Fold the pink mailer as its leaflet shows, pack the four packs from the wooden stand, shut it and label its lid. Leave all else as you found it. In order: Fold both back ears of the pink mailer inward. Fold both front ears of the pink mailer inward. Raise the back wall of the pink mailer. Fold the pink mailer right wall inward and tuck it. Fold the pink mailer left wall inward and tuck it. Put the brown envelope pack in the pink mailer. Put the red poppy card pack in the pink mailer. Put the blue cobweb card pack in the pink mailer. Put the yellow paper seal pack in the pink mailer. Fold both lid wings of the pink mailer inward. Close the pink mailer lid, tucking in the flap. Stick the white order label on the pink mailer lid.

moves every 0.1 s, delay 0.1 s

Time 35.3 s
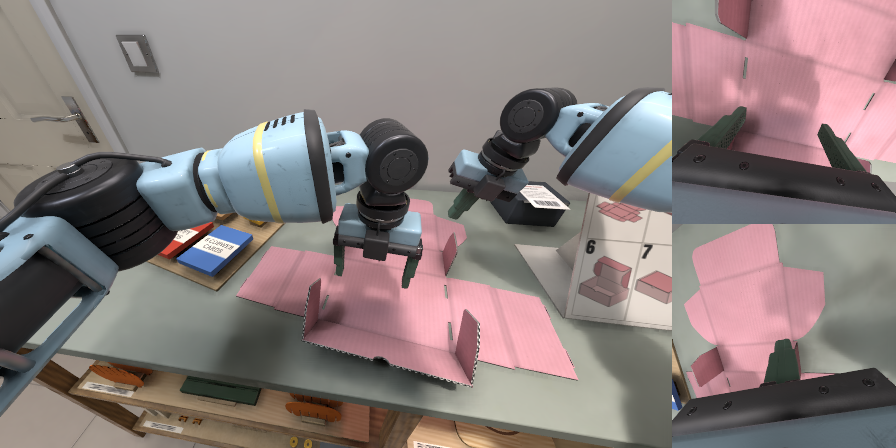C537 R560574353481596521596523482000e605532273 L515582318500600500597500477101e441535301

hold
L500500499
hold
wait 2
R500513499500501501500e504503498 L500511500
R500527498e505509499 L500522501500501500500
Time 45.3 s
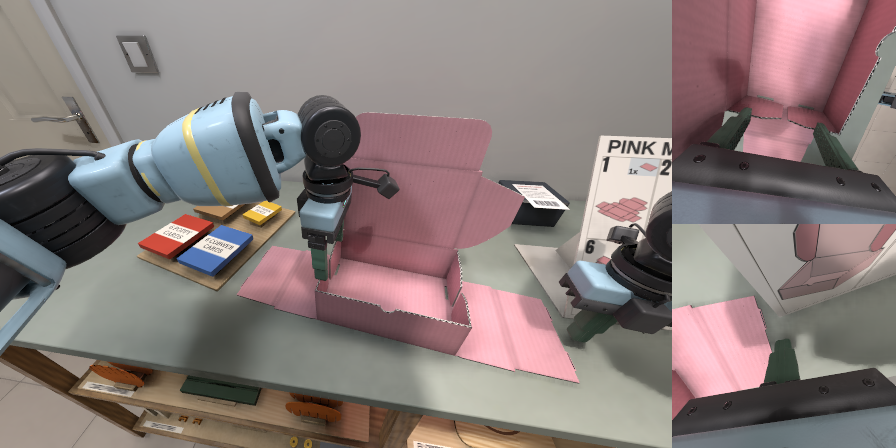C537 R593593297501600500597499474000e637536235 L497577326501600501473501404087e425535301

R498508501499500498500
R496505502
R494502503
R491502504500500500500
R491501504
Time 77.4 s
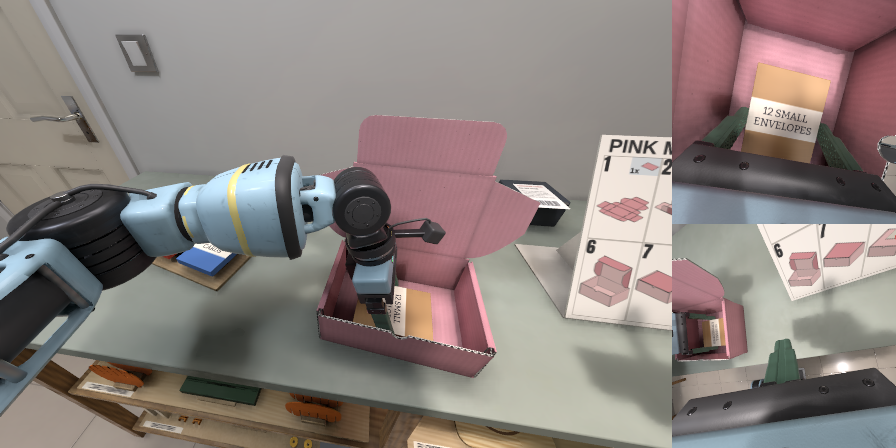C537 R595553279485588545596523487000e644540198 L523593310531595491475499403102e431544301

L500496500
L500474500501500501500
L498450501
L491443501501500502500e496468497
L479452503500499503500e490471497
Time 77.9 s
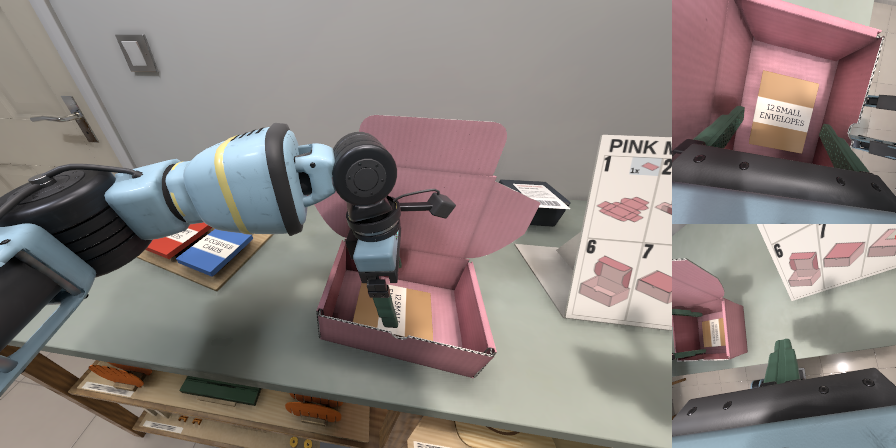C537 R595553279485588545596523487000e644540199 L522579310530595492475500403106e431538301

L458472508501499507500e476481495
L439490513502500510504e462488493
L430498515503500511500
L429499515503500511500
L430500515502500512500
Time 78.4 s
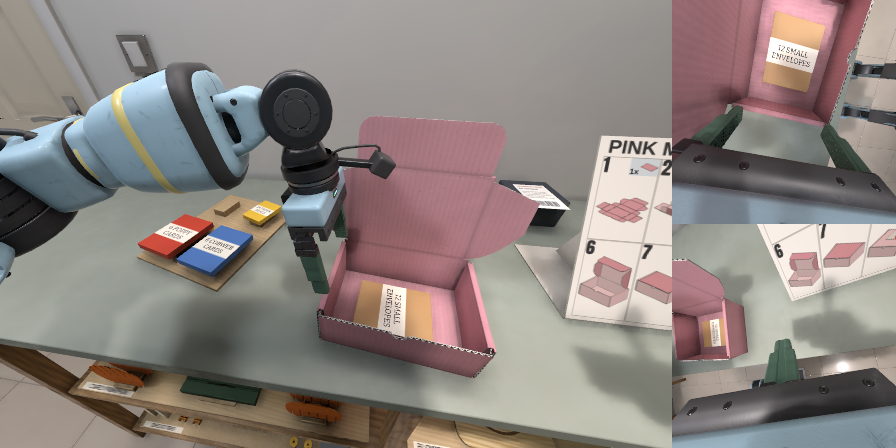C537 R595553279485588545596523487000e644540198 L495568316515599496476500403110e416529298

L431500516502499511500e462496485
L436501519502491509500e463496483
L441502521501481506500e468500484
L447503523500472503500e472502485
L450504525500468501500
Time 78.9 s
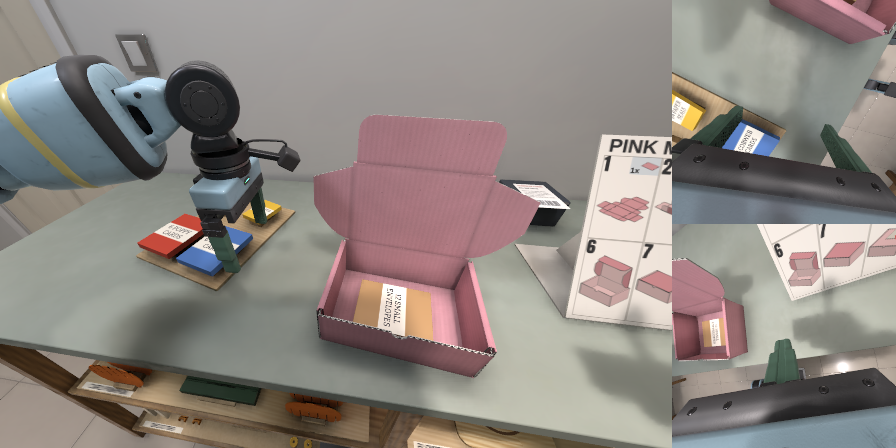C537 R595552278485588545596523487000e644540199 L460568326501600500495500400110e396528290

L451504527500466500500
L452505526500466500500
L453504527500465500500
L453504527500465500500
L452504527500466500500e492499493
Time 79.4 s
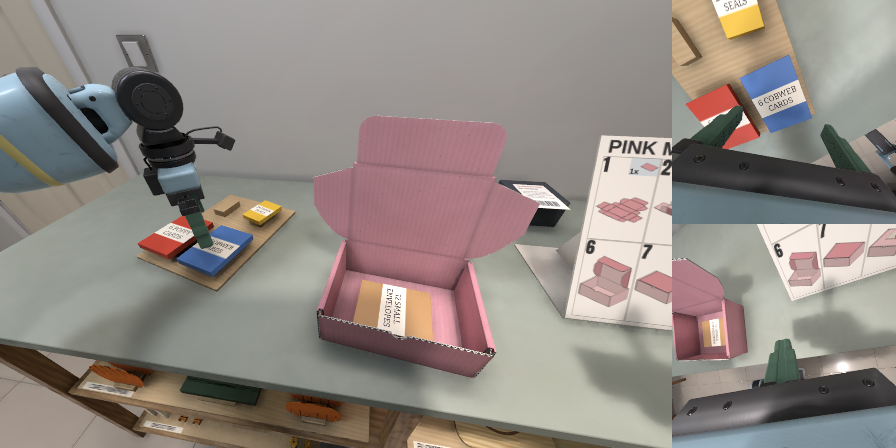C537 R595553279485588545596523487000e644540198 L434571340501600499557499418110e385531283

L453504526501467500500
L457503524501469500500
L464504521500474500500
L479506513500485500500
L494506504501495501500
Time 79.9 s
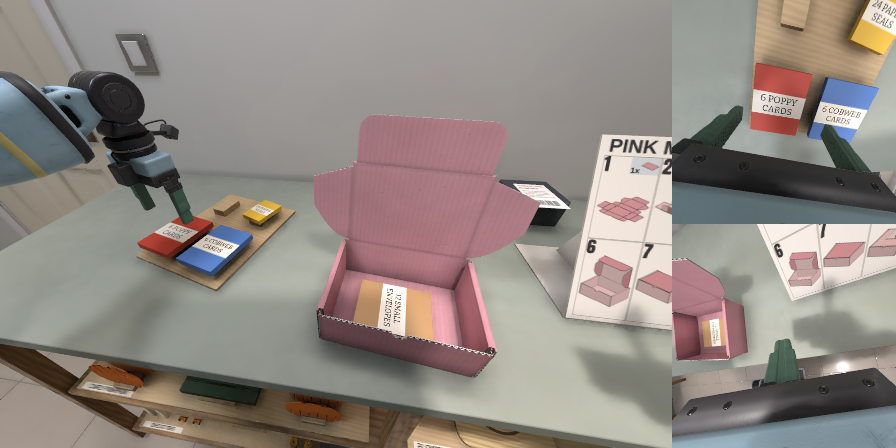C537 R595552278485588545596523487000e644540198 L411573352501600499592499460110e383532282

L500503500
hold
hold
L500519502
L499535503
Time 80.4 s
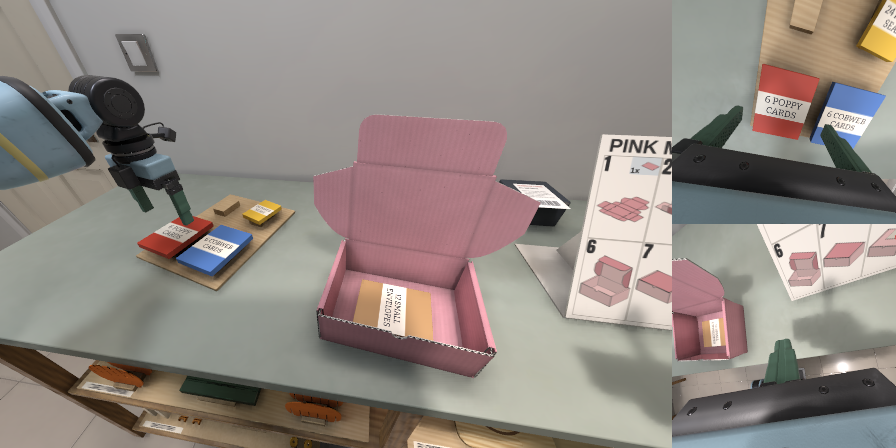C537 R595552279485588545596523487000e644540199 L410575353500600500592500461110e383532282

L499532502
L500517501
L500510500
L500508500e499500499
L500505500
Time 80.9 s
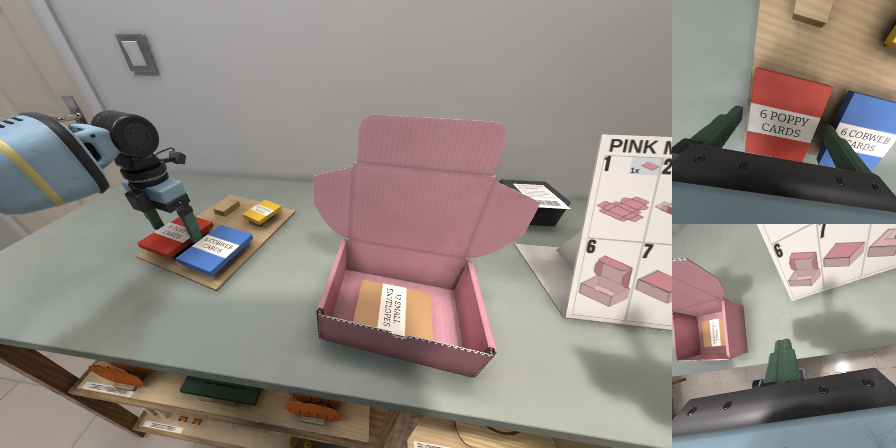C537 R595552279485588545596523487000e644540199 L410588353500600500592500461110e382538282

hold
hold
L500500500500500500493
hold
L500500500500500500493
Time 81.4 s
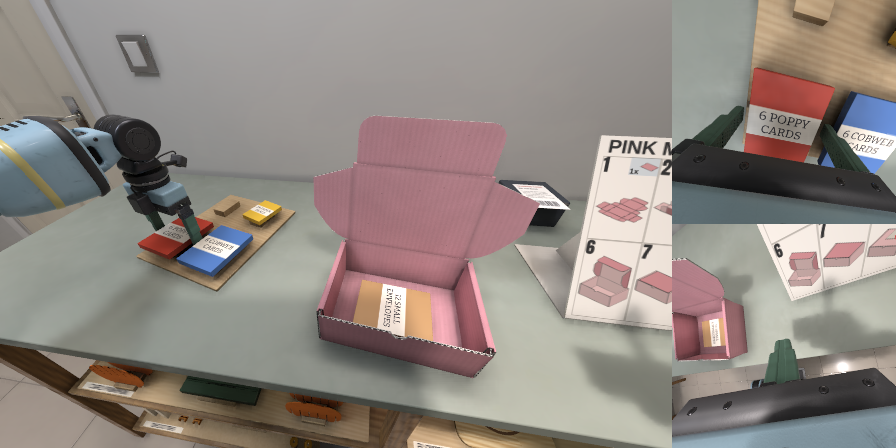C537 R595553279485588545596523487000e644540198 L410589353500600500592500461103e382538282

L500500500500500500493
L500500500500500500492
hold
L500500500500500500493
hold
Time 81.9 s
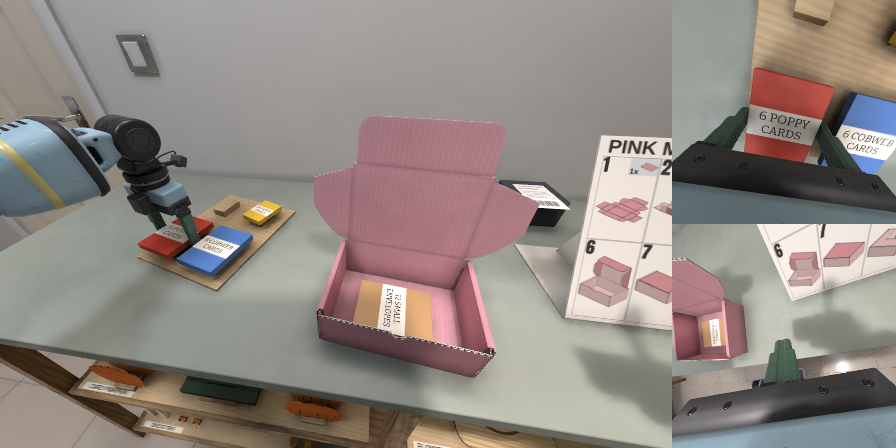C537 R595553279485588545596523487000e644540198 L410589353500600500592500461089e382538282

L500500500500500500493
hold
L500500500500500500493
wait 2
L500475499
L502452498500501500500
L511450494500506500500
L520464488499513500500
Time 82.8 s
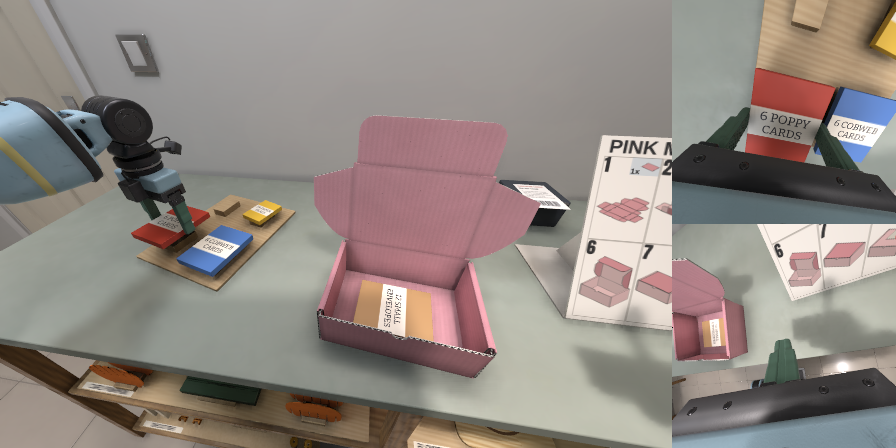C537 R595553279485588545596523487000e644540198 L410579353500600500592500461088e383534282

L531479482499522500500e502490499
L541491477500530500500e501493499
L546498474500534500500e503498502
L547500473500534500500e506497504
L548500473499534500500
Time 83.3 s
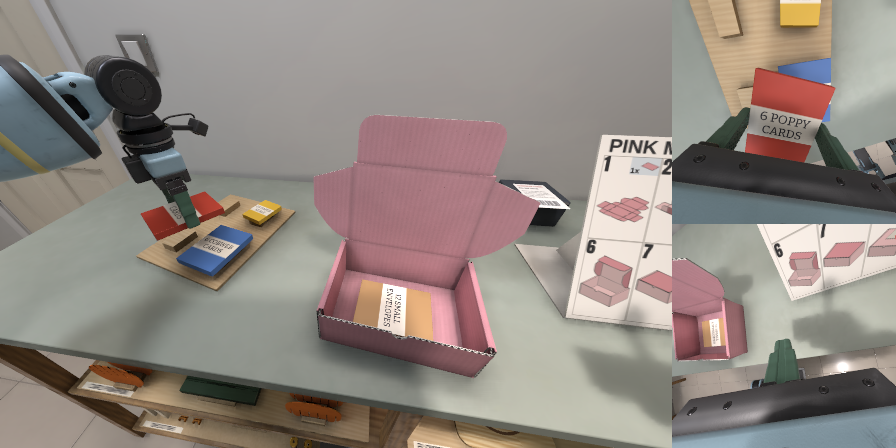C537 R595553279485588545596523487000e644540199 L428568343500600500566500425088e384530282

L548500473499534500500
L549500473500535500500
L549501473500535500500
L549500475500534500500e524496514
L550500477499531500500e529494515
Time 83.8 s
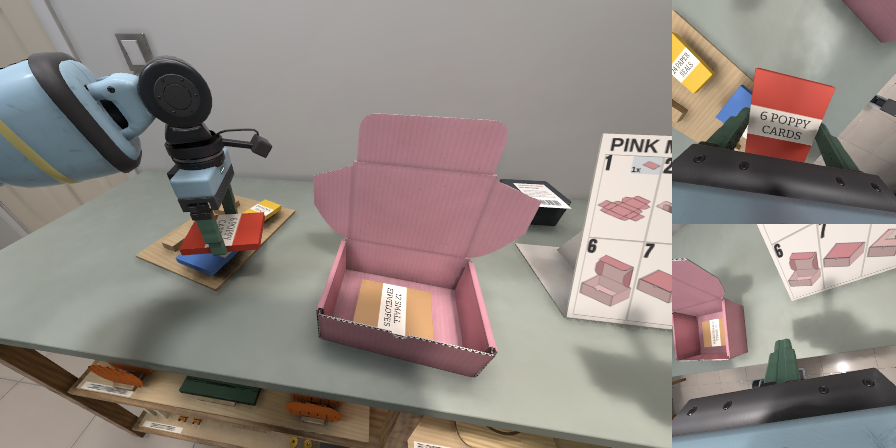C537 R595552278485588545596523487000e644540199 L455567328500600500507500400088e392528287

L556500479500520500500e537494517
L562502480500508500500e546494518
L566501483500502500500e551494516
L567501486e558496514
L568501487e560494509
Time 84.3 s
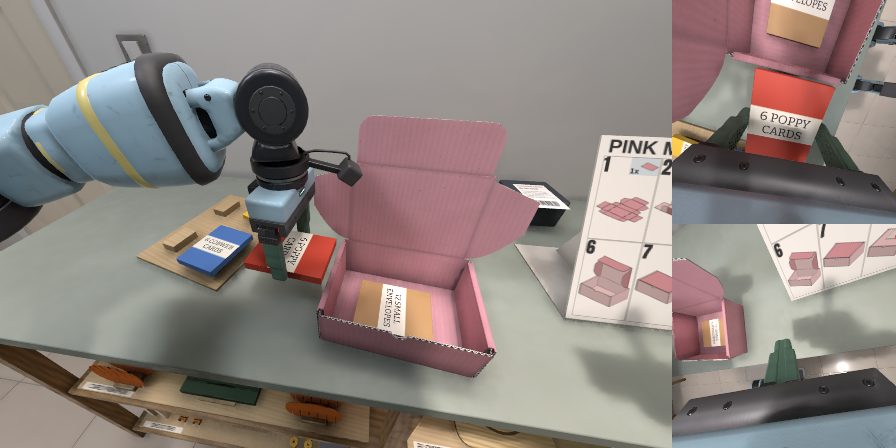C537 R595553279485588545596523487000e644540199 L486568317499600500475499403088e414525296

L566502487
L561505487
L552511489
L532524494
L512536499e508515502
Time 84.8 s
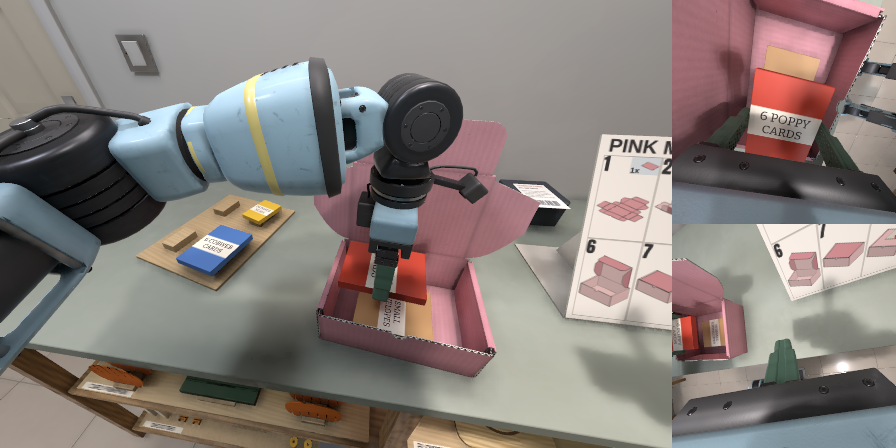C537 R595552279485588545596523487000e644540199 L520571310499600499475499403088e445525299

L501541502
L499536502
L500524501
L500513500
L500507500
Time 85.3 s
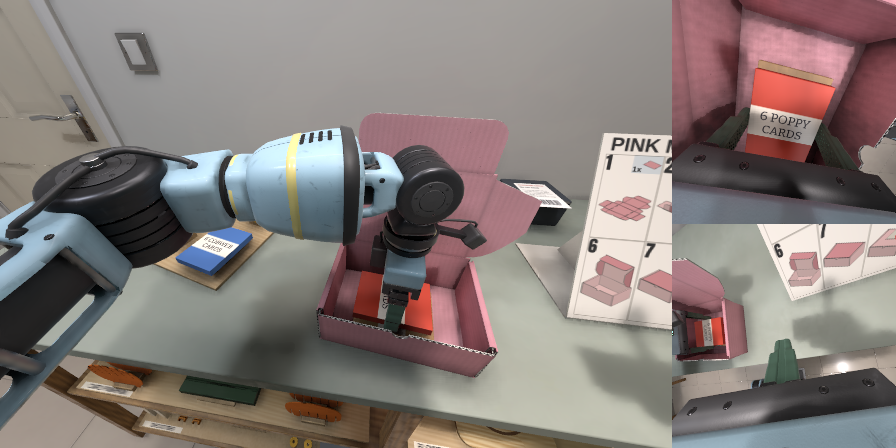C537 R595552278485588545596523487000e644540199 L523588310500600500476500403088e447533300

L499506500
hold
L499503500
hold
hold
L500500500500500500500
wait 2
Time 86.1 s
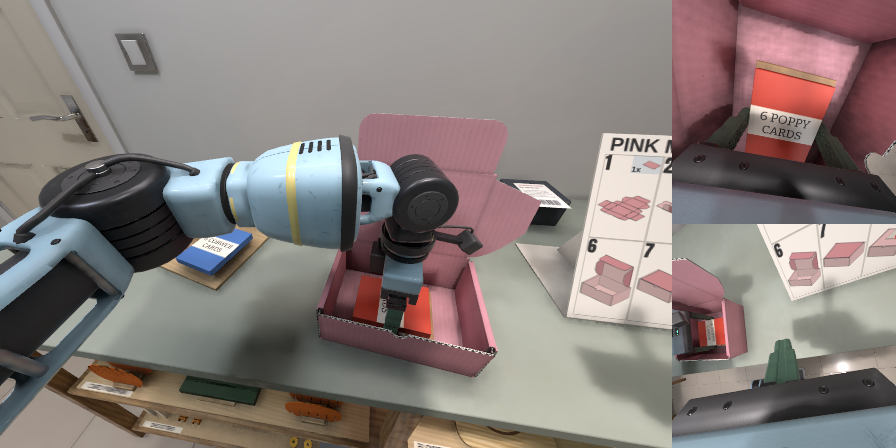C537 R595552278485588545596523487000e644540199 L523590310501600499476499403088e447535300

hold
L500500500500500500490
hold
L500500500500500500514
L500500500500500500512
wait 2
L500490500
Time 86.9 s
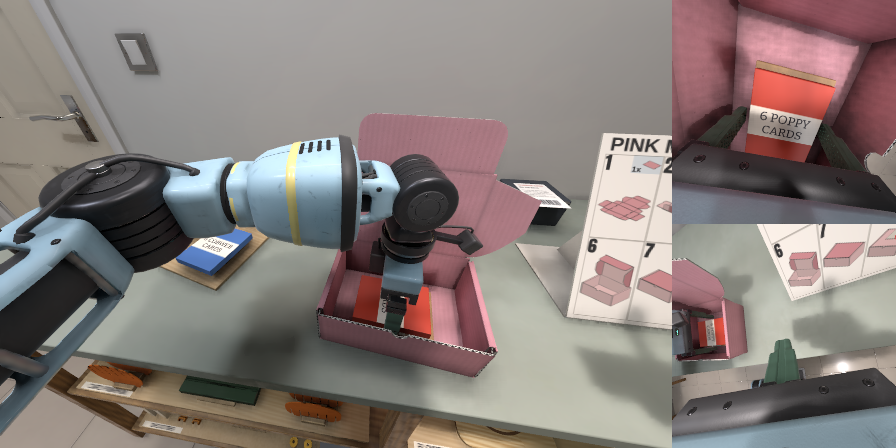C537 R595552278485588545596523487000e644540199 L523590310501600499476499403100e447535300

L500465500500500501500
L495447501
L482450502501500500504e486474497
L465465506500500500503e470481499
L448483511e453492500
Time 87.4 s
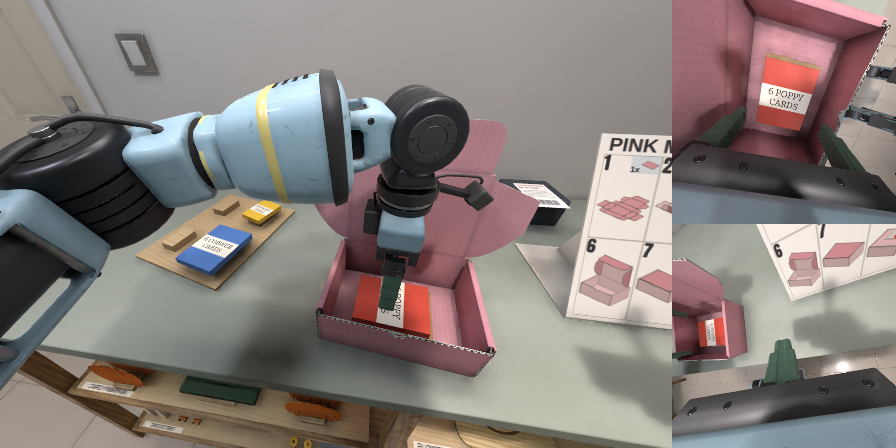C537 R595552278485588546596523487000e644540199 L518571311500600500476500403100e444526299

L437495513500500500505e442502499
L433499514e437504494
L432499514500500500503e440506490
L433500515499500501500e444506486
L438500516499496501500
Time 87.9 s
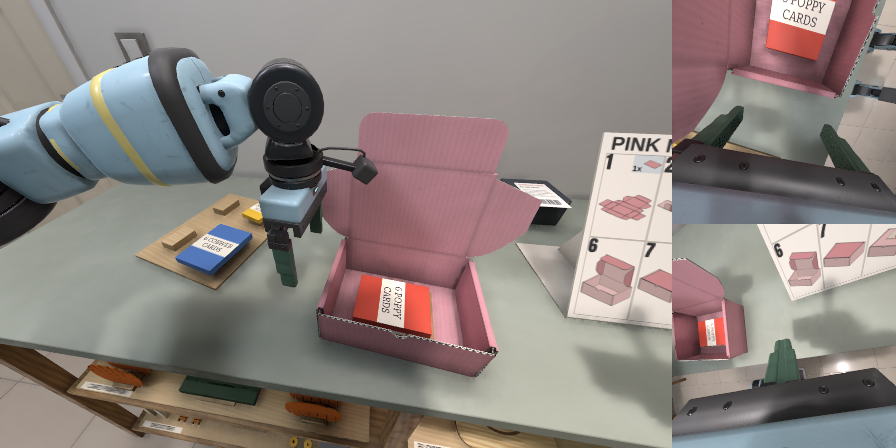C537 R595552278485588545596523487000e644540199 L484567318501600500475500403108e414525296

L449501516499487501500
L460502516500478500500
L469503516500471500500
L473504516500467500500e486499492
L475504517500466500500
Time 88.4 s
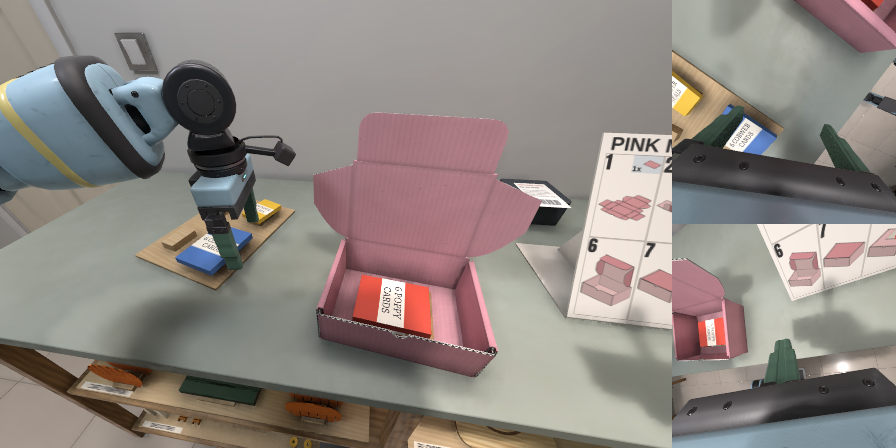C537 R595552278485588545596523487000e644540199 L460568326500600499511499401108e395528289

L475503518500465500500
L474504518500465500500
L474504517500466500500
L475504517500466500500e493499495
L476504517500467500500
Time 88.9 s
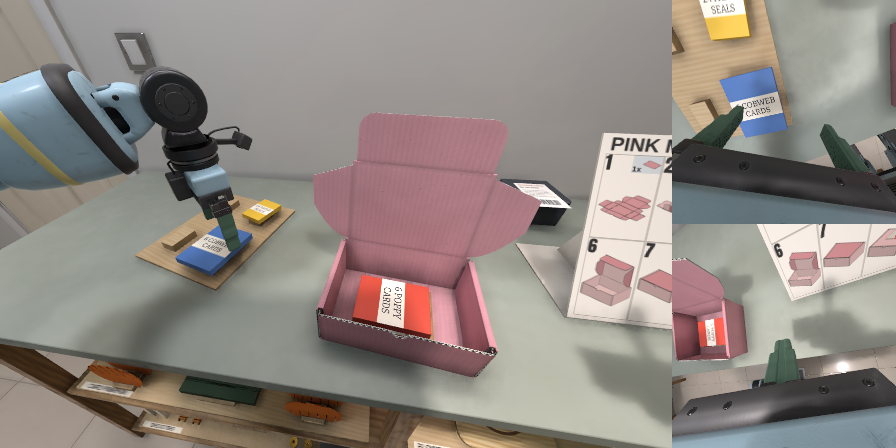C537 R595552278485588545596523487000e644540199 L446571336501600499570499428108e389530286

L478504516501470500500
L483505512501477500500
L491506506500488500500
L498505502
hold
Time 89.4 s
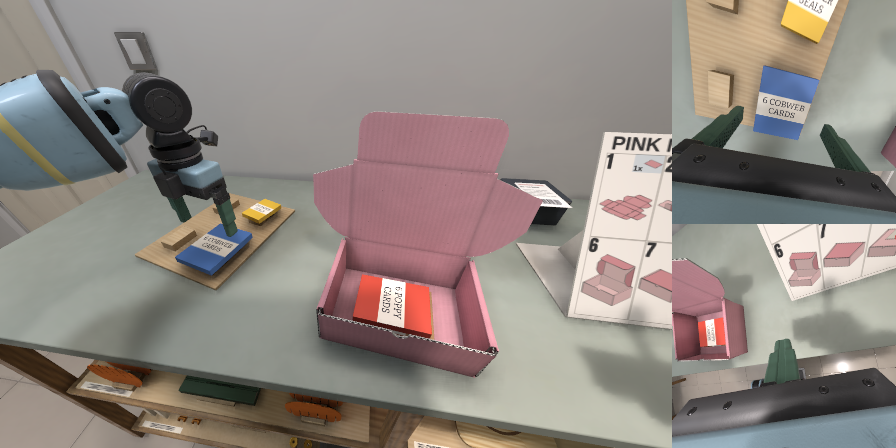C537 R595551278485588545596523487000e644540199 L437573342501600500593499462108e387530284

hold
hold
hold
L500519500
L499535500
L498532500
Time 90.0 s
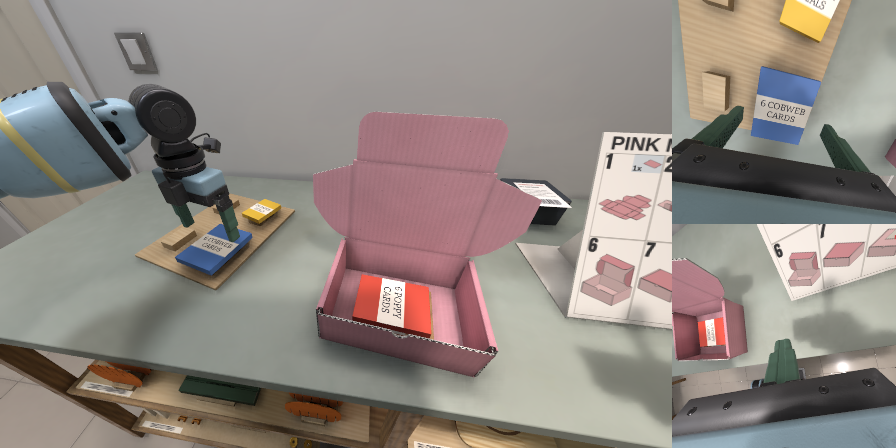C537 R595551278485588545596523487000e644540199 L437579342500600500592500461108e387532285

L499516500
L501510500e499499499
L501508500e500500500
L500505500
hold
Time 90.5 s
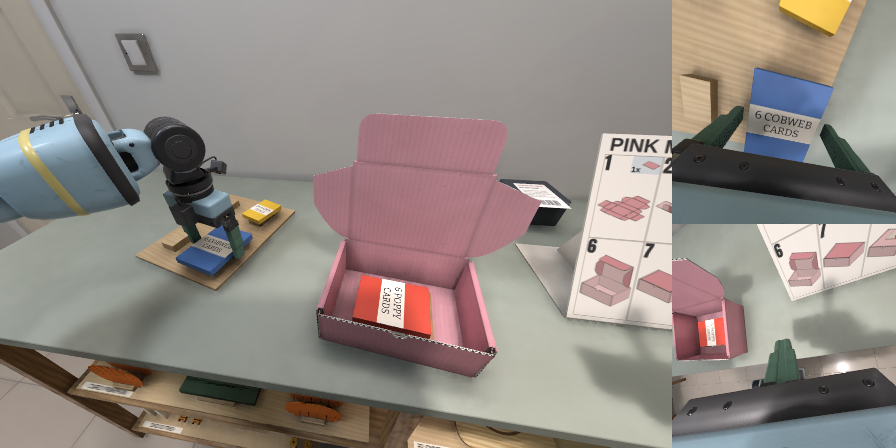C537 R595552278485588545596523487000e644540199 L437587342500600500592499461108e386535284

hold
L500499500500500500493
hold
L501500500500500500493
L501500500500500500493
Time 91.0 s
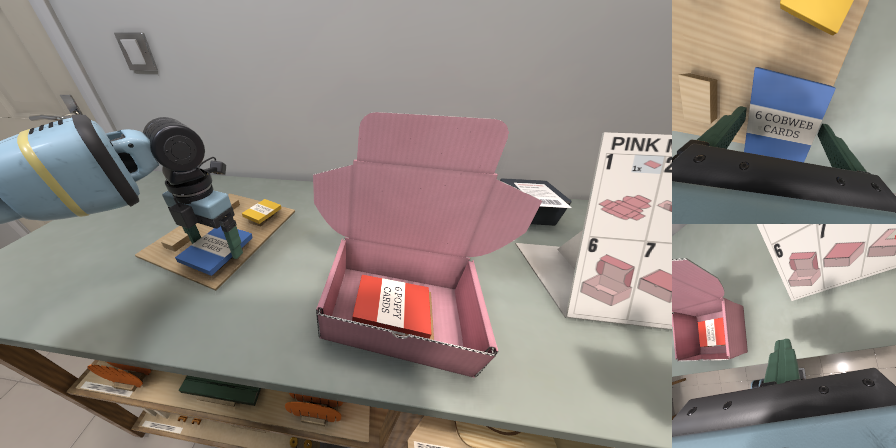C537 R595552278485588545596523487000e644540199 L437587342500600500592499462097e385536284

L500500500500501500495
hold
L500501500500500500500
L500501500500500500493
L500500500
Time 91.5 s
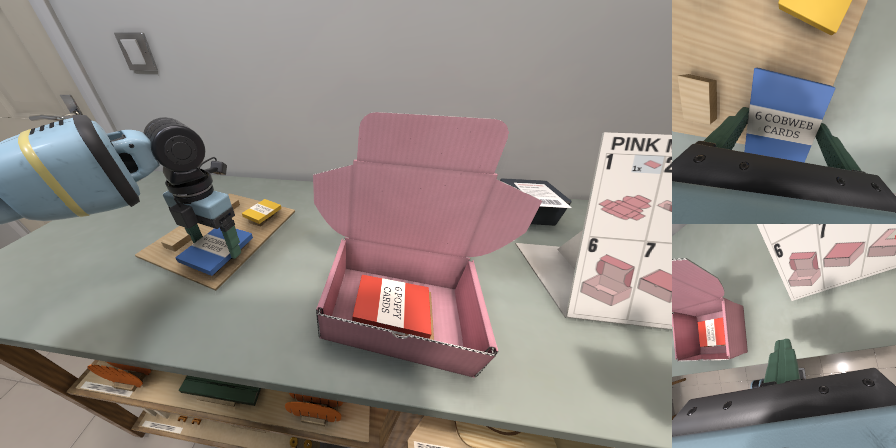C537 R595552278485588545596523487000e644540199 L437587342500600500592500461089e386536284

hold
L500500500500500500493
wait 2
L500475500
L502452499
L508451495500506500500e506478500
L513466490500513501500
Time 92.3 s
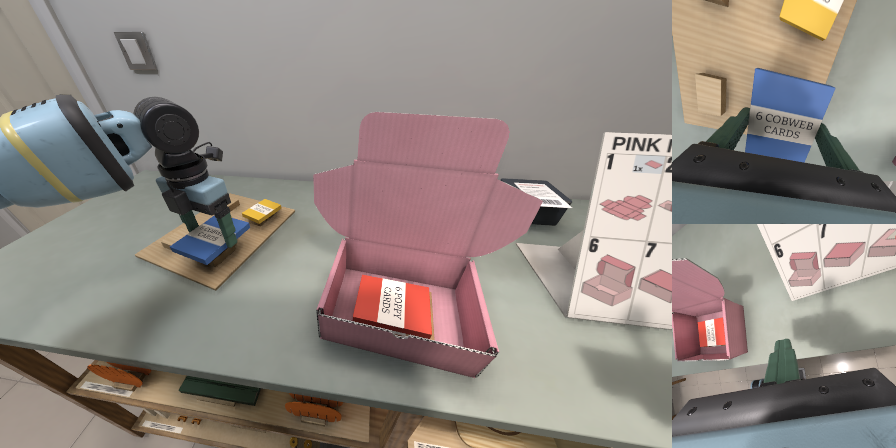C537 R595552278485588545596523487000e644540199 L437577342501600500592499461088e387532284

L517480488500522501500
L520490486500530500500
L522496485500534500500
L524498483500534500500e507497504
L526500482499534500500
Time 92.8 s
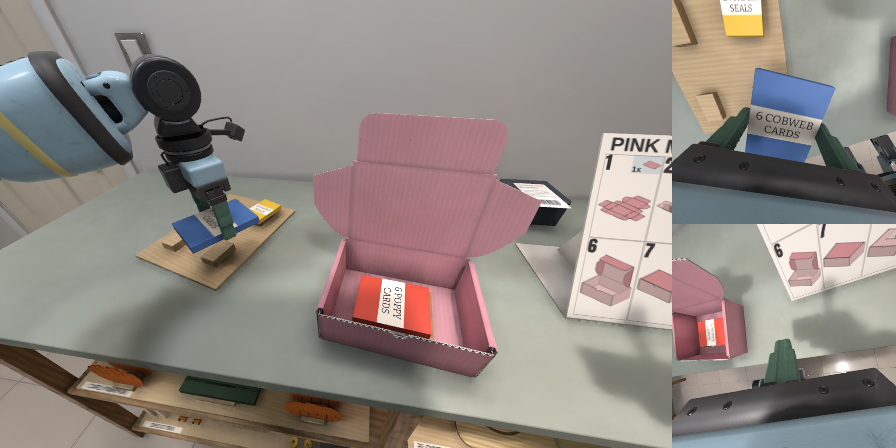C537 R595552278485588545596523487000e644540199 L447567335500600500566500425088e390528286

L526500482500534500500
L526501483500534500500
L526500484500534500500
L527500485500534501500e515499508
L529500486500532501500e517496508
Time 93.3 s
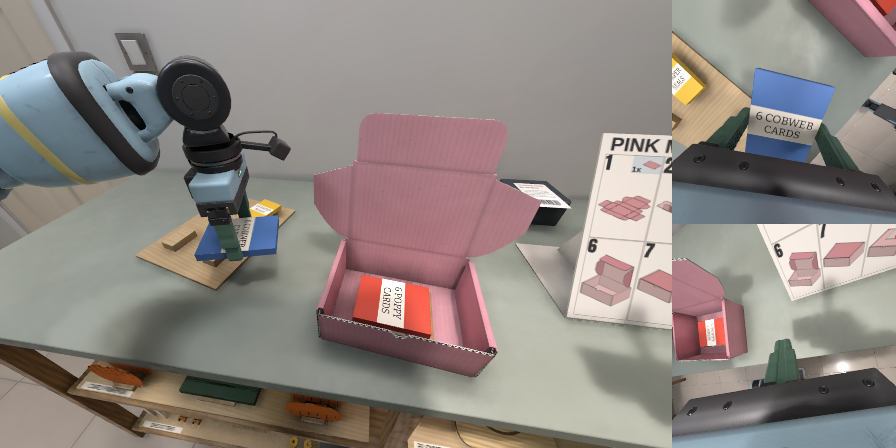C537 R595552278485588545596523487000e644540199 L461567326500600500507500400088e395528289

L542500484499520500500e528495512
L557501482499507500500e543493516
L565502483500501500500e552493516
L567501486e556494513
L567501487e559495509
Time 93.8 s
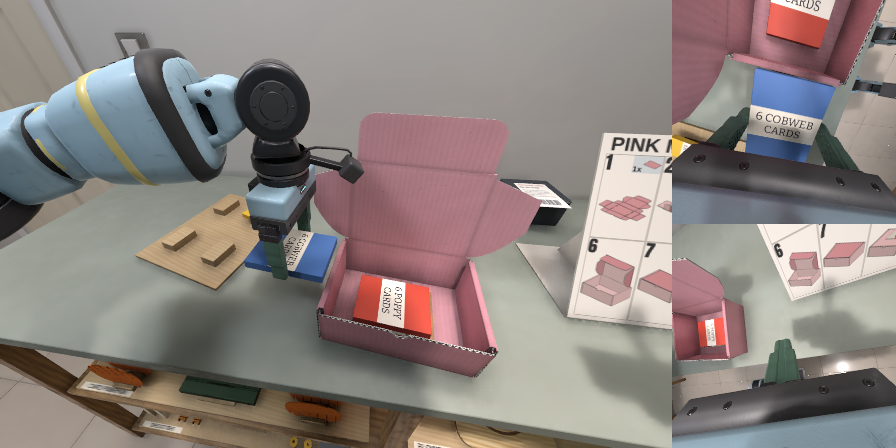C537 R595552278485588545596523487000e644540199 L486567317499600499476499403088e414525296

L566502487e559496504
L561505487
L553511489
L532524494
L511536499
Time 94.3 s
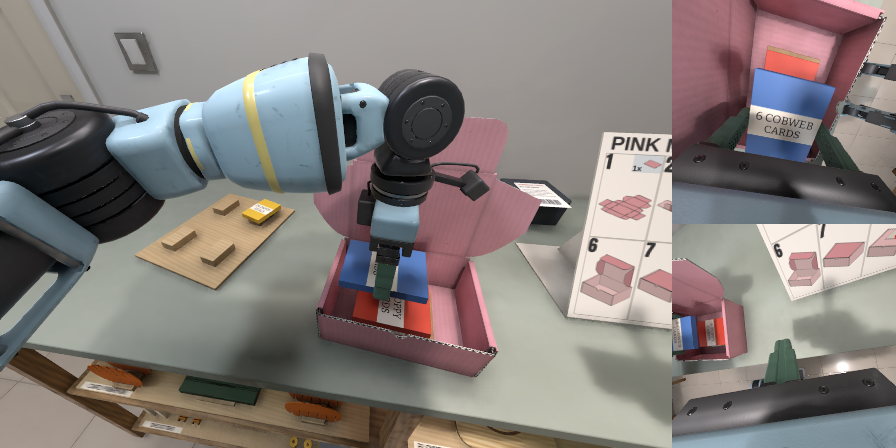C537 R595552278485588545596523487000e644540199 L520570310499600499476499403088e445524298

L501534501e498517504
L499525501e498509502
L500516500e498506501
L500509500
L499506501
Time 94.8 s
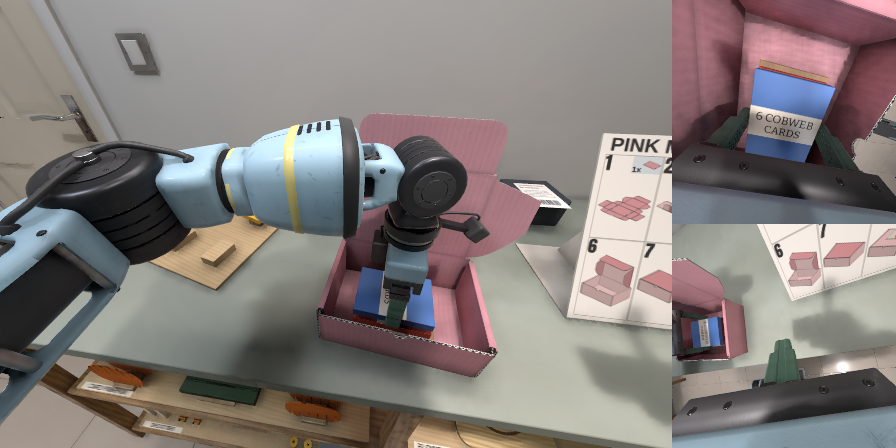C537 R595552278485588545596523487000e644540199 L523585310500600499476499403088e447532300

L499506501
L500503500500501500500
hold
hold
L500500500500500500500
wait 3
L500500500500500500490
hold
L500500500500500500514
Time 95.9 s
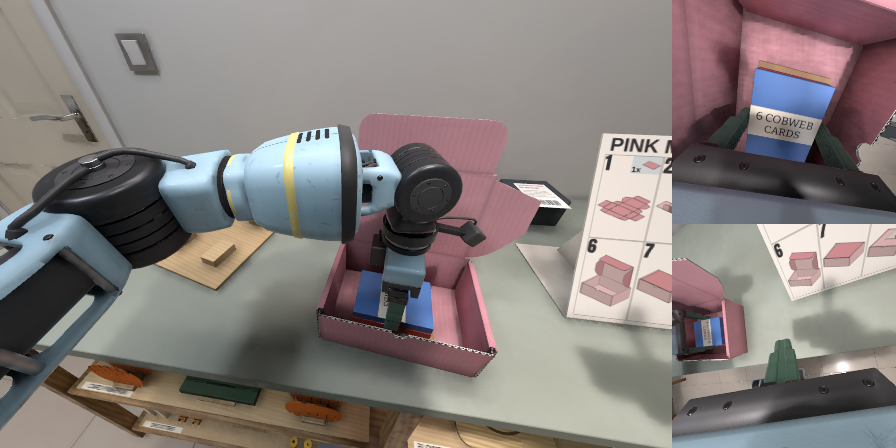C537 R595552278485588545596523487000e644540199 L523587310501600499476499403088e447533300

L500500500500500500512
hold
hold
L500490500501500501500
L499465500
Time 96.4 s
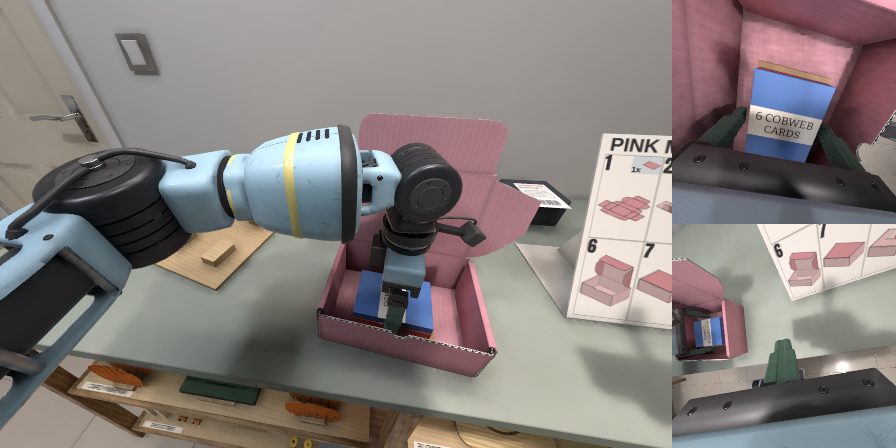C537 R595552278485588545596523487000e644540199 L523587310500600499476499403100e447533300

L492449501500500500496
L474458504500500500500e476479498
L455476509500500500493e458487500
L441490513e446497500
L434497513499500500494e440503497
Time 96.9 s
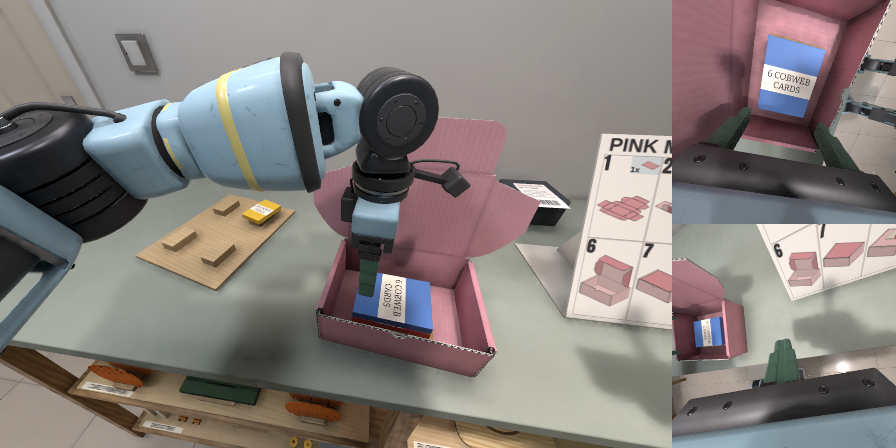C537 R595552278485588545596523487000e644540199 L509568313500600500476500403089e438524299

L433499513e439504492
L434499515500500501494
L438499520
L447500525500495499500
L460502532501483497500
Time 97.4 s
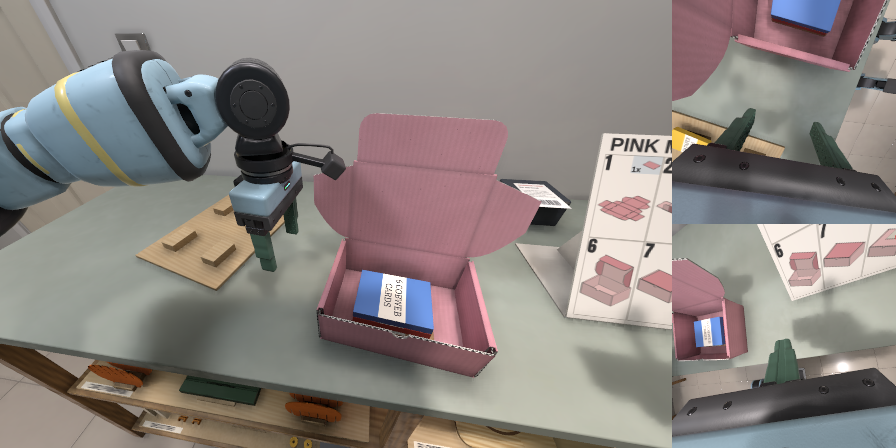C537 R595552278485588546596523487000e644540199 L475567322500600500476500403077e407527294

L472503538502473496500e485504494
L481504544502468495500e497501499
L485504548502466495500e504500502
L486504550503466495500
L487503551503466494500
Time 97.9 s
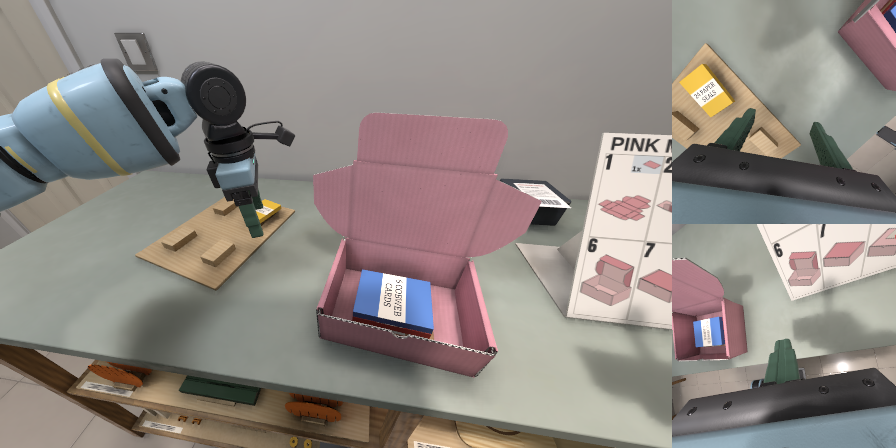C537 R595552278485588545596523487000e644540199 L461569344507600505530502405077e400529292

L488504552503466494500
L488504552503466494500
L488504551503466494500
L489505544503471495500
L494506525502484498500
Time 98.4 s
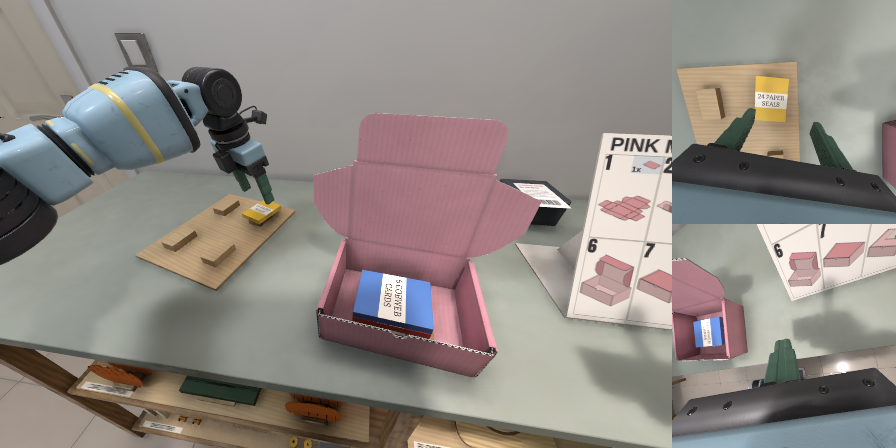C537 R595552278485588545596523487000e644540199 L453572372512598515581499441077e410531296

L499506509501494500500e505499501
L501503502501499500500
hold
hold
L500520502
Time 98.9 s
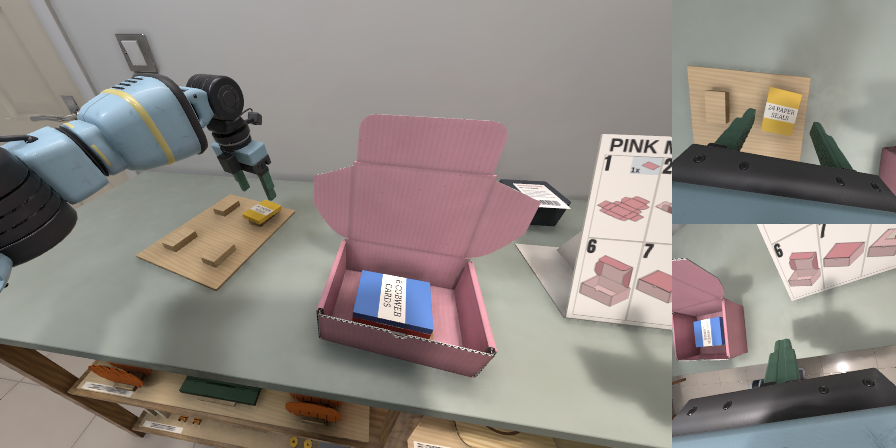C537 R595552278485588545596523487000e644540199 L453574376511598517586499449077e414532298

L500536503
L500532503
L500516501
L500508500
L500507500
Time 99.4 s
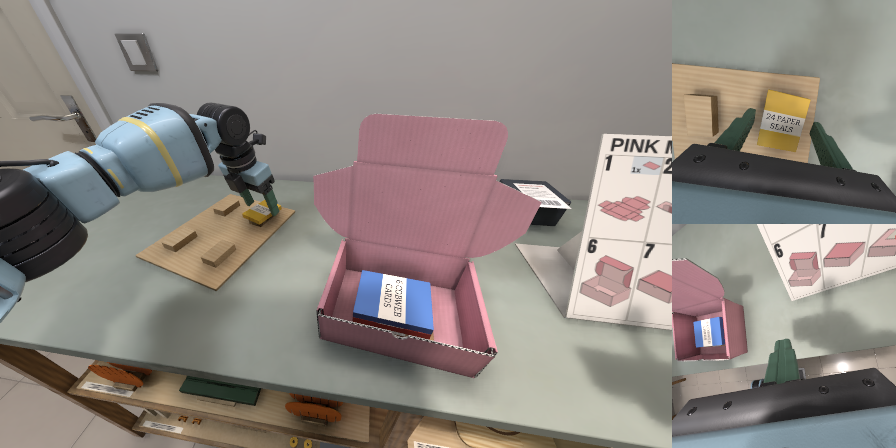C537 R595552278485588545596523487000e644540199 L452586377511598517586500448077e413538298

L500505500
hold
hold
L500499500500500500493
hold
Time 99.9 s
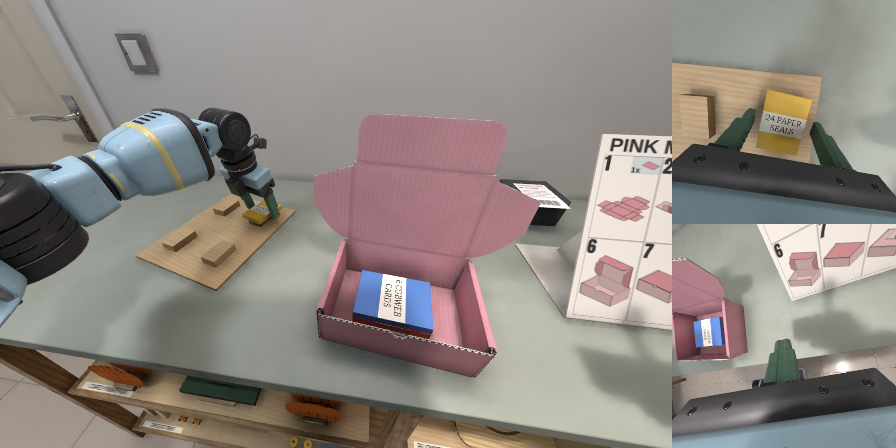C537 R595552278485588545596523487000e644540199 L452588377511598518586500448077e413539298

L500500500500500500493
hold
L500500500500500500496
hold
L500500500500500500493
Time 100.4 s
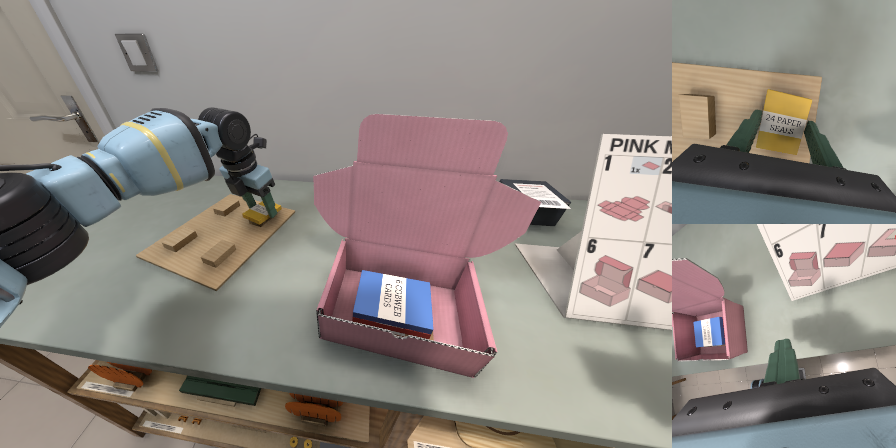C537 R595552278485588545596523487000e644540199 L452588377511598517586500448060e413539298

hold
L500500500500500500493
hold
L500500500500500500493
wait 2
L500475500
L501452497500501500500e504474499
L504451487500506500500
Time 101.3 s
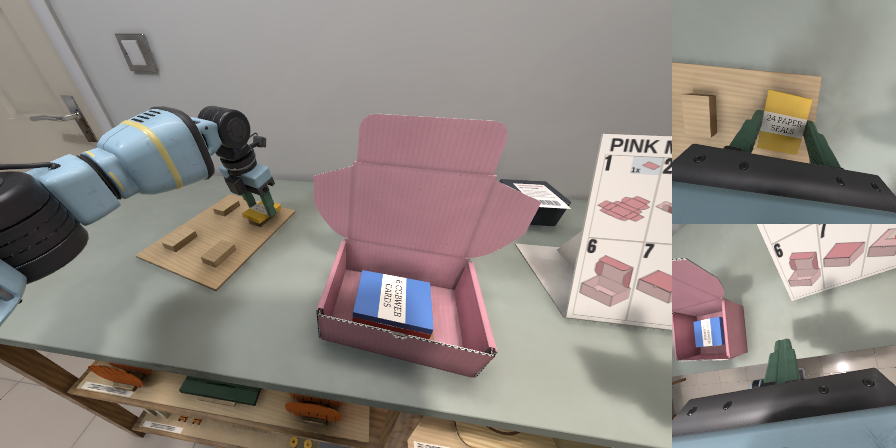C537 R595552278485588545596523487000e644540198 L452584377511598518586500448056e413537298

L507466477500513500500
L510481465500523500500
L513492456499531500500
L514498450499534500500
L516500448499535500500e477501490
